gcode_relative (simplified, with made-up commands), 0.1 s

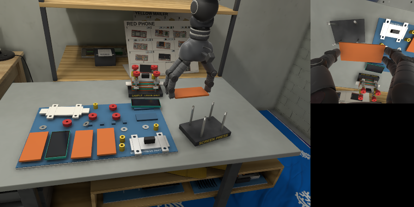R 633 -230 170, 1 0 -100, 30 95 1, 122, tips 0 -74 177, 15 71 178, -15 71 178. Base. Camera 170 295 522, 66 -54 -52, -60 -80 7

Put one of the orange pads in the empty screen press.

G91 G1 X-16.1 Y-11.5 Z-2.8 A-0.1 B0.1 C1.3 S107.6
